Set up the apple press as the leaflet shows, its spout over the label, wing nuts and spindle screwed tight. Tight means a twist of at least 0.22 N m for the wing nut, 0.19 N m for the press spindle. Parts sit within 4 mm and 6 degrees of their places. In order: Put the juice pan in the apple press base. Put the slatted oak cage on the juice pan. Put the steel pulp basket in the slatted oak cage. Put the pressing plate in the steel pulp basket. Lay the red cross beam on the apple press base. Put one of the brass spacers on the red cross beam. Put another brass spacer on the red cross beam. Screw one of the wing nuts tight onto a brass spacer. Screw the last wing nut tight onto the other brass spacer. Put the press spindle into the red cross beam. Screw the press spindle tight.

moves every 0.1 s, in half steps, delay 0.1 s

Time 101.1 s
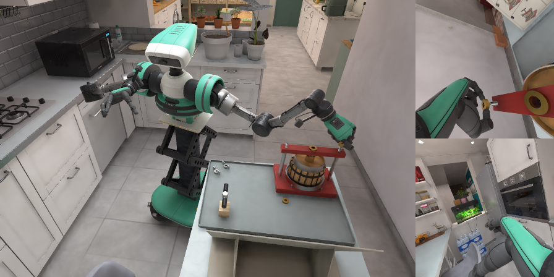C536 R414625469534544417419468450096t515488623i521606624m504606625r487607622l472604602e347646554 L634649443553582522463500593011t517472607i518436608m506456564r490457557l479459552e569666506

L500510500
L500512500
L500512500
L500510500
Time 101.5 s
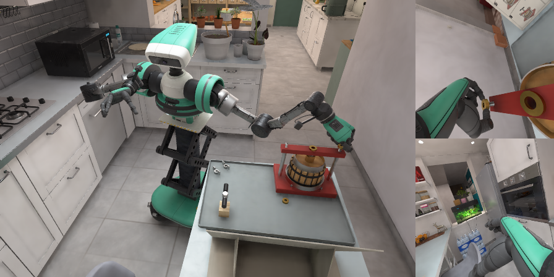C536 R414625469534544417419468450096t515488623i521606624m504606625r487607622l472604602e347646554 L634652443553582522462500593011t517472607i518436608m506456564r490457557l479459552e569667506

L499510502501500498500
L499510502
L500510500
L500510500
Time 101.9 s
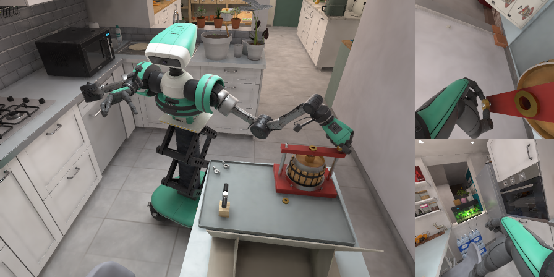C536 R414625469534544417419468450096t515488623i521606624m504606625r487607622l472604602e347646554 L634654443553582522462500593011t517472607i518436608m506456564r490457557l479459552e568669507

L500512500
L500508500
hold
Lr500500501
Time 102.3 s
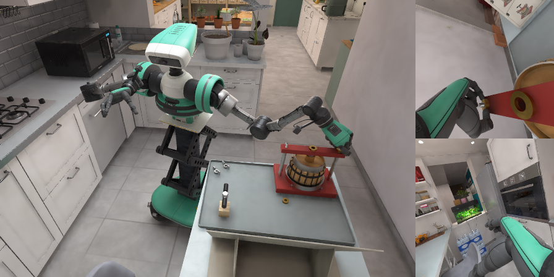C536 R414625469534544417419468450096t515488623i521606624m504606625r487607622l472604602e347646554 L634656443553582522462500593011t517472607i518436608m506456564r490458558l479459552e568670507

Li501506498
Lt501496498r500500499
L500504500t500498499i500503499r500500499
L500506500t500501500i500501500
Li500499500
L502504501t500502500i500498500
L502502501t500503500i500497500
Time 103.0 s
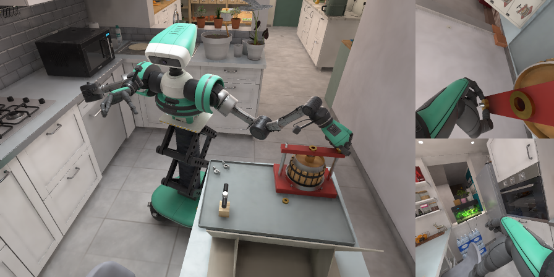C536 R414625469534544417419468450096t515488623i521606624m504606625r487607622l472604602e347646554 L634656444553582522462500593013t516473606i518435607m506456564r490458557l479459552e568670507

Lt500504501i500497500
L500494500t500507500i499492500m500501504r500502502l500501502
L500484500t500507500i499492500m500500506r500503504l500501503
L500474500t500503500i499495500m500500506r500501506
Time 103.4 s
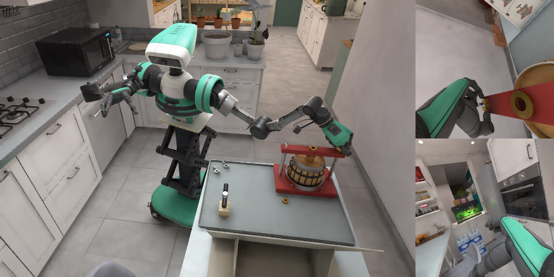C536 R414625469534544417419468450096t515488623i521606624m504606625r487607622l472604602e347646554 L634654443553582522462500593023t516480606i517428607m506457568r490460559l478460554e568669507

L500470500t500499500i499500500m500500505
L499478502i500502500m500500504r500499503l500500502
L499488502r500500502
Lr500500502l500500502
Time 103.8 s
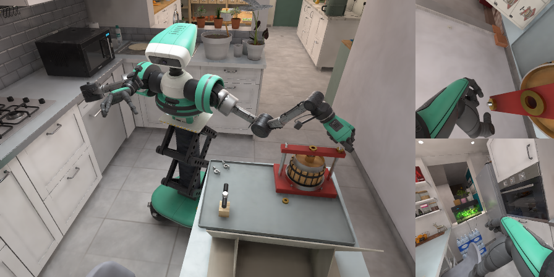C536 R414625469534544417419468450096t515488623i521606624m504606625r487607622l472604602e347646554 L634650444553582522462500593022t516479606i517428607m506456574r490459564l478460556e569666506

Ll500500502
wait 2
Ll501500501
R499492502e501492503 L500494500e499494497
R501482503e500478506 L502482501e496484494
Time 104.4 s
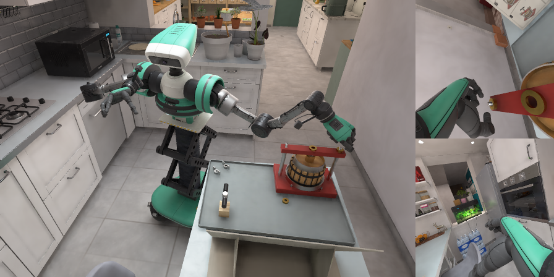C536 R414625469534544417419468450096t515488623i521606624m504606625r487607622l472604602e347645554 L634650443553582522463500593022t516479606i517428607m506456574r490459566l479460559e569666506

R501468503e503464509 L501470503l500501501e496472494
R501460503e504456512 L501460503497498501500e497464497
R501452503e504450512 L501452503e497456497
R499446502e504446512 L499444502500500500500e499448496
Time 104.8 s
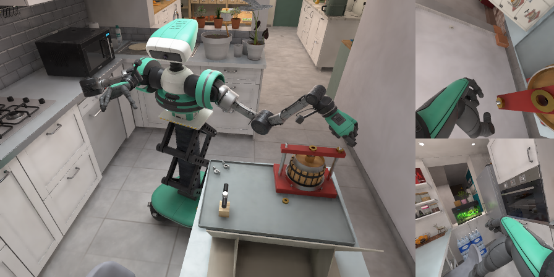C536 R415617469534544417419468450096t515488623i521606624m504606625r487607622l472604602e347636556 L634642444553582521462500592022t516479606i517428607m506456574r490459566l479461560e568658505

R500450500e504450512 L500450500e499452497
R498454499e502452511 L500454500e498454499
R500458500e502454511 L500456500e497456501
R500456500e502454511 L500456500e499456502
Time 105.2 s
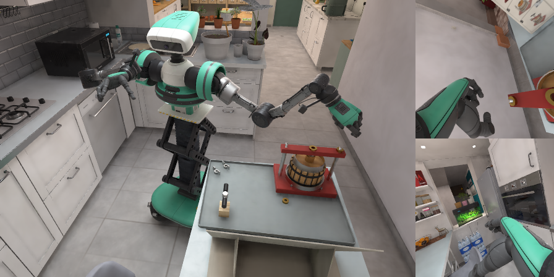C536 R415605469534544417420468450096t515488623i521606624m504606625r487607622l472604602e348625558 L634630444553582522462500593022t516479606i517428607m506456574r490459566l479461560e568648504

R500456500e503456509 L500456500e497456501
R498458499e503456509 L500456500e498456499
R498458499e501454509 L498456499e498456499
R498460499e501458509 L498460499e498460499
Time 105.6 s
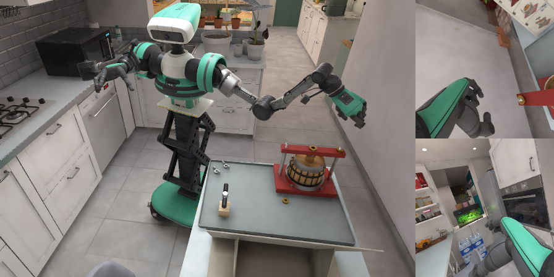C536 R415596469534544417419468450096t515488623i521606624m504606625r487607622l472604602e349616560 L634621444553582522462500593022t516479606i517428607m506456574r490459566l479461560e567639504

R500460500e502458507 L500458500e498460499
R500462500e503460505 L500462500e498462499
R500462500e503462505 L500462500e498462499
R498462499e503462505 L500462500e496462499
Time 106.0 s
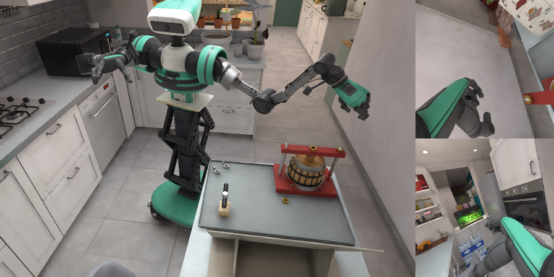C536 R415589469534544417419468450096t515488623i521606624m504606625r487607622l472604602e349607561 L634614444553582522462500593022t516479606i517428607m506456574r490459566l479461560e567630504

R498462499e501460504 L500458500e496460499
R498462499e501460504 L498460499e496460499
R500462500e501460503 L498460499e495460496
R500460500e501460503 L500460500e493460496
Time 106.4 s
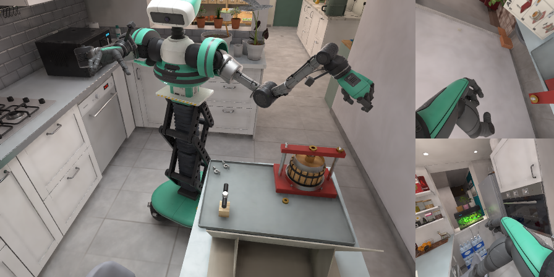C536 R414579469534544417419468450096t515488623i521606624m504606625r487607622l472604602e350599562 L634604444553582522462500593022t516479606i517428607m506456574r490459566l479461560e566621504

R500468500e501462504 L500466500e491466495
R500476500e499470504 L500476500e491474497
R500488500 L500488500e493488496
hold
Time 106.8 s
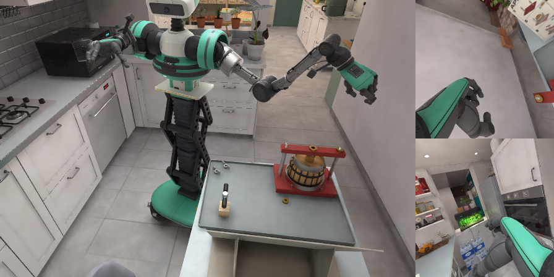C536 R414575469534544417419468450096t515488623i521606624m504606625r487607622l472604602e350592562 L634600444553582522462500593022t516479606i517428607m506456574r490459566l479461560e565616503

hold
hold
R500496500
Li500499500
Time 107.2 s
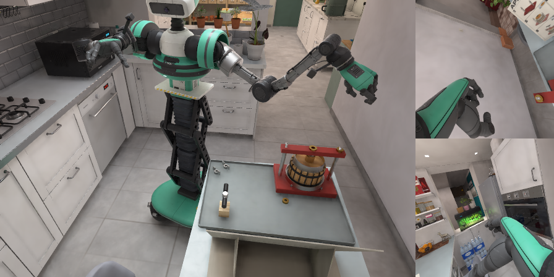C536 R414575469534544417419468450096t515488623i521606624m504606625r487607622l472604602e350593562 L634600443553582522462500593022t516479606i517428607m506456574r490459566l479461560e565616503

L487506494499498502500t500501500i500498500
L469522485498494506500
L449538475497490509500
L433550467494488511500
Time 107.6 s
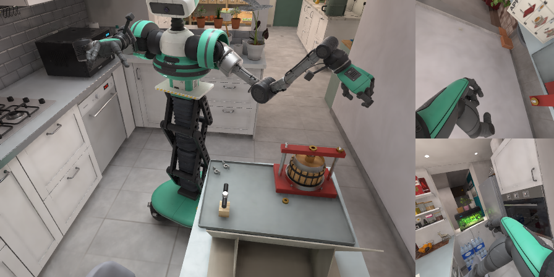C536 R414575469534544417419468450096t515488623i521606624m504606625r487607622l472604602e350593562 L628605441549584523458500591023t516479606i517426607m506456574r490459566l479461560e562619502

L424556464494488513500
L422560463493486515500
L422560463492486516500
L424562464493486515500
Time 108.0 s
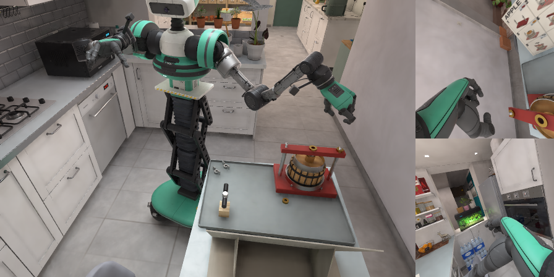C536 R414575469534544417419468450096t515488623i521606624m504606625r487607622l472604602e350593562 L611618433538590523450500586023t516480606i517426607m506456574r490459566l479461560e554627500

L427566467493486515500
L429572467491486514500
L434578469491488514500
L442584472491488514500
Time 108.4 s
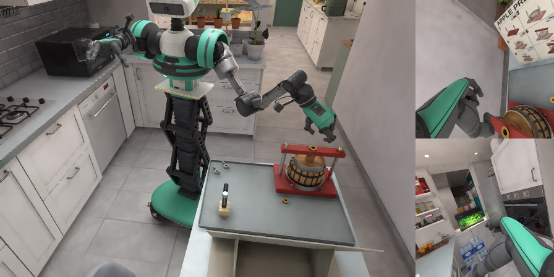C536 R414575469534544417419468450096t515488623i521606624m504606625r487607622l472604602e350593562 L595636425526595520440499580023t516480606i517426607m506456574r490459566l479461560e545635499

L451588477489486513500
L456594479489486513500
L465598484489486513500
L472602489490486511500
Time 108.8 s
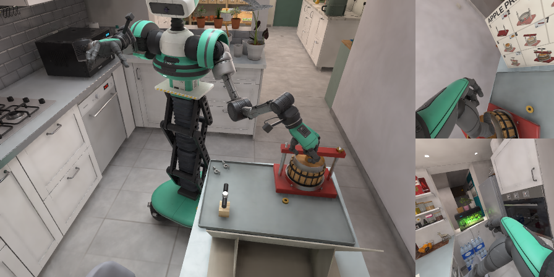C536 R414575469534544417419468450096t515488623i521606624m504606625r487607622l472604602e350593562 L586654422516597516433499574023t516480606i517426607m506456574r490459566l479461560e536643502

L482604492490486511500
L487606496490486511500
L494606498488488511500
L499608502486488510500
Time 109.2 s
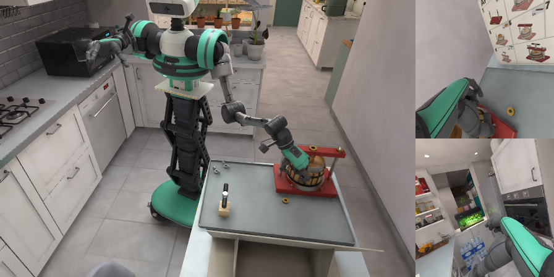C536 R414575469534544417419468450096t515488623i521606624m504606625r487607622l472604602e350593562 L583676421507599510426498567023t516480606i517426607m506456574r490459566l479461560e530649507

L501602503488488511500
L501592503489488509500
L502574501492492504500
L500556500497496501500
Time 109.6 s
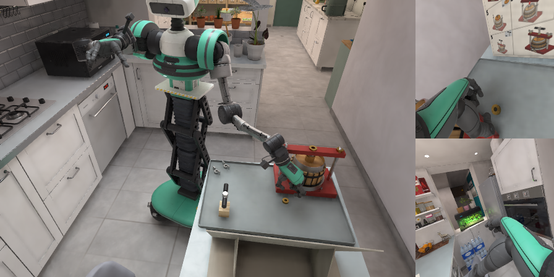C536 R414575469534544417419468450096t515488623i521606624m504606625r487607622l472604602e350593562 L583698421500600503421498561023t516480606i517426607m506456574r490459566l479461560e527652511

L500532500
hold
hold
hold
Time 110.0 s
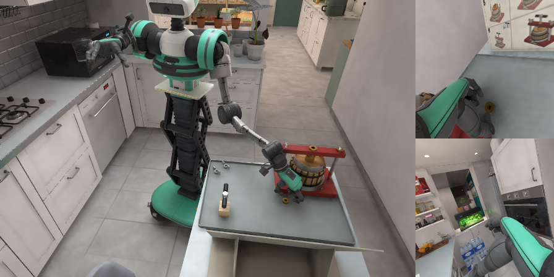C536 R414575469534544417419468450096t515488623i521606624m504606625r487607622l472604602e350593562 L583701421500600503420498560023t516480606i517426607m506456574r490459566l479461560e527652511

hold
L500502500
L498506499
L497510501
L497510501
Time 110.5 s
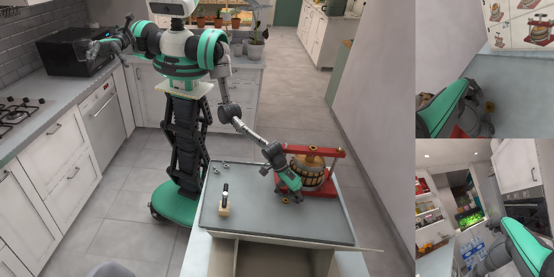C536 R414575469534544417419468450096t515488623i521606624m504606625r487607622l472604602e350593562 L583702421500600503420498560023t516480606i517426607m506456574r490459566l479461560e527653511

L499510502497500501500
L500508500
L500508500
L500510500
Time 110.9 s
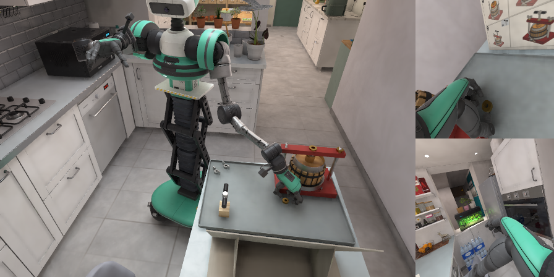C536 R414575469534544417419468450096t515488623i521606624m504606625r487607622l472604602e350593562 L583704421499600501420499560023t516480606i517426607m506456574r490459566l479461560e527653512

L499510502
L499510502
L500510500
L500510500
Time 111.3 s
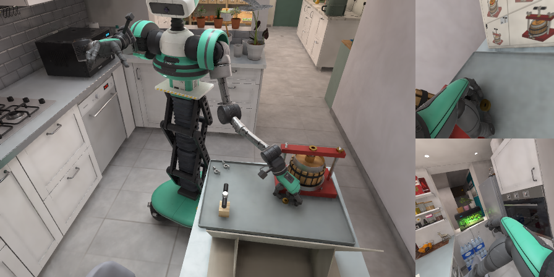C536 R414575469534544417419468450096t515488623i521606624m504606625r487607622l472604602e350593562 L583706422499600502420499560023t516480606i517426607m506456574r490459566l479461560e527653512

L500506500
hold
L500500500
hold
Li499500501
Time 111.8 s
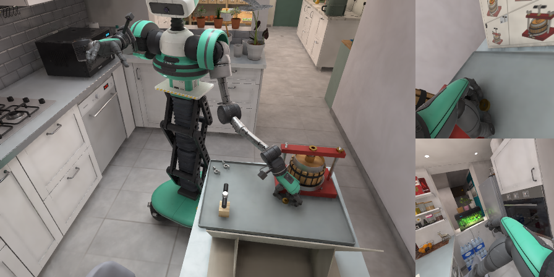C536 R414575469534544417419468450096t515488623i521606624m504606625r487607622l472604602e350593562 L583706422500600501420499560023t516480606i517426607m506456574r490459566l479461560e527653512

hold
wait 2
Lt500499500i500500501
Lt501495500i501505500
hold
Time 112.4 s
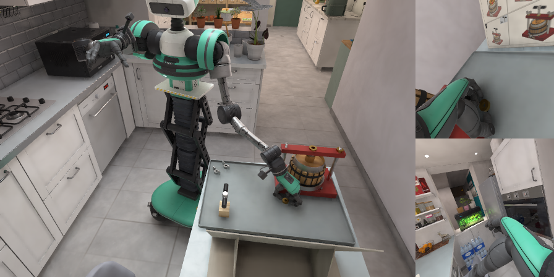C536 R414575469534544417419468450096t515488623i521606624m504606625r487607622l472604602e350593562 L583706422500600501420499560019t517477606i517429608m506456574r490459566l479461560e527653512

Li500505500
Lt500498500i500505500
Li501505500
Lt500498500i501505500
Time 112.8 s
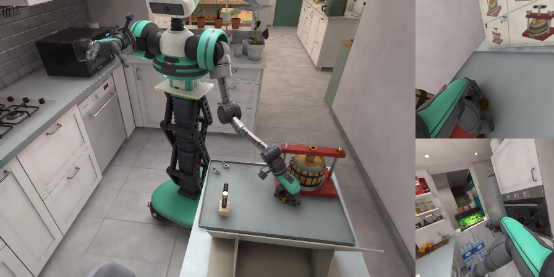C536 R414575469534544417419468450096t515488623i521606624m504606625r487607622l472604602e350593562 L583706422500600501420499560014t517474606i518435607m506456574r490459566l479461560e527653512

Lt500497500i500502500
Lt500499500
Lt500497498i500503498m500500498r500500498l500499498
Lt500494497i501506497m500500497r500500497l501500497
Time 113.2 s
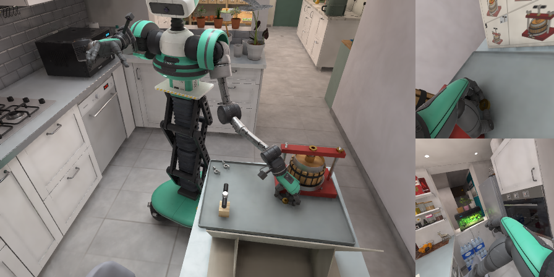C536 R414575469534544417419468450096t515488623i521606624m504606625r487607622l472604602e350593562 L583706422499600502420499560012t517473606i518436607m506456574r490459565l478461559e527653512

Li501507497m500500497r500500497l501499497
Lt501493498i501508498m500500497r500500497l501499497
Lm500500497r500500497
Lm500500497r500500497l500500498
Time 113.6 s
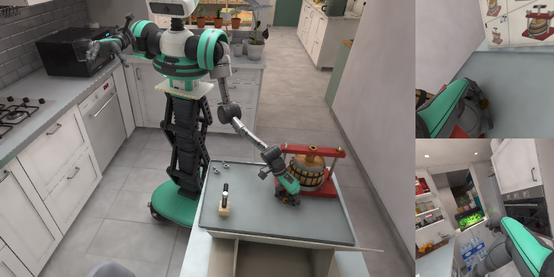C536 R414575469534544417419468450096t515488623i521606624m504606625r487607622l472604602e350593562 L583706422500600501420499560011t517472606i518436608m506456569r490459561l479460555e527653512

Lm500500497r500500497l500500498
L500486500
L500462500m500500497r500499497l500499498
L500432500
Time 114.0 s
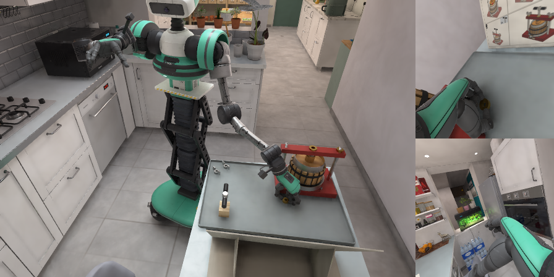C536 R414575468534544417419468450096t515488623i521606624m504606625r487607622l472604602e350593562 L583703422500600502420499560011t517472607i518436608m507456566r490459558l479460553e527653512

L500410500i502508496m500500497l500499498
L499398502m500499498r499499499
L500396506
L499398516
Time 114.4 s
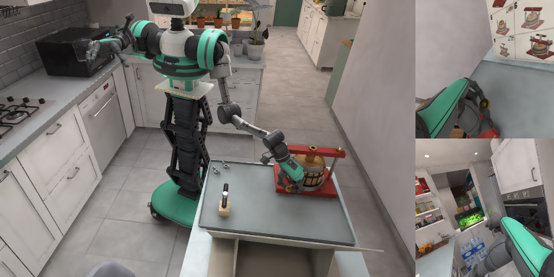C536 R414575469534544417419468450096t515488623i521606624m504606625r487607622l472604602e350593562 L583683422500600501420499560011t517472607i518436608m506455563r490458556l478459551e527652510

L501400530
L499408546
L499416561502502501500
L499422571
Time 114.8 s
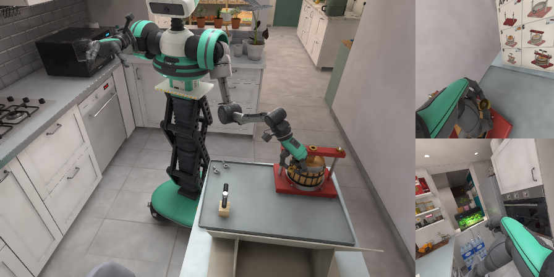C536 R414575468534544417419468450096t515488623i521606624m504606625r487607622l472604602e350593562 L582664430500600501421499561011t517472607i518436608m506455563r490458556l478459551e528652511

L500426576
L498436573
L498448569
L500470555
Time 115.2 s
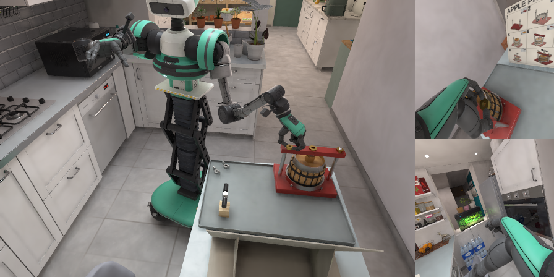C536 R414575469534544417419468450096t515488623i521606624m504606625r487607622l472604602e350593562 L582650445500600501421499561011t517472607i518436608m506455563r490458556l478459551e528654514

L500498538
L499510521
L501508509
hold
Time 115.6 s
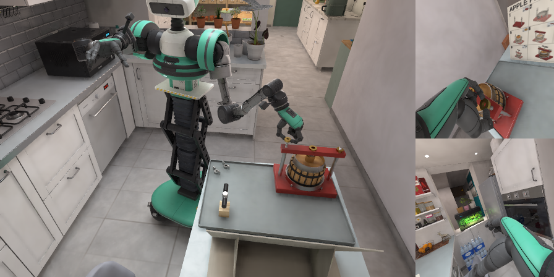C536 R414575469534544417419468450096t515488623i521606624m504606625r487607622l472604602e350593562 L582650451500600502421499561011t517472607i518436608m506455563r490458556l478459551e528655517

L500500500
hold
L500502500
L499506502498498499500
L499510502
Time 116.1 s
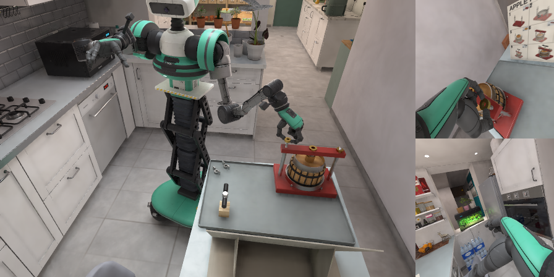C536 R414575469534544417419468450096t515488623i521606624m504606625r487607622l472604602e350593562 L582651451500600501420499561011t517472607i518436608m506455563r490458556l478459551e527656518

L499510502
L500510500
L500510500
L500512500
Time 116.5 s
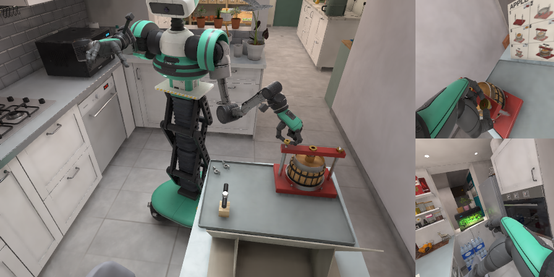C536 R414575469534544417419468450096t515488623i521606624m504606625r487607622l472604602e350593562 L582653451500600501420499561011t517472607i518436608m506455563r490458556l478459551e526656519

L500512500
L500510500
L500510500
L500512500
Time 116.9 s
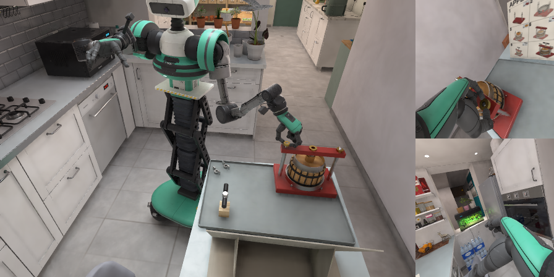C536 R414575469534544417419468450096t515488623i521606624m504606625r487607622l472604602e350593562 L582655451500600501420499561011t517472607i518436608m506455563r490458556l478459551e525657520

L499512502
L499510502
L500510500
L500508500
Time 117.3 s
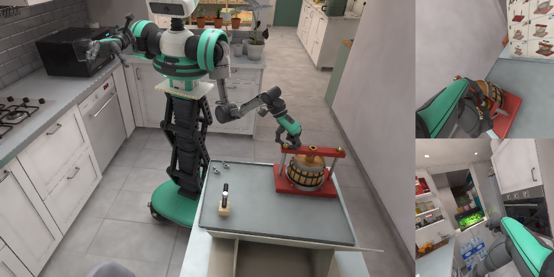C536 R414575469534544417419468450096t515488623i521606624m504606625r487607622l472604602e350593562 L582658451500600501420500561011t517471607i518436608m506455563r490458556l478459551e525658522

hold
L500500500
hold
hold
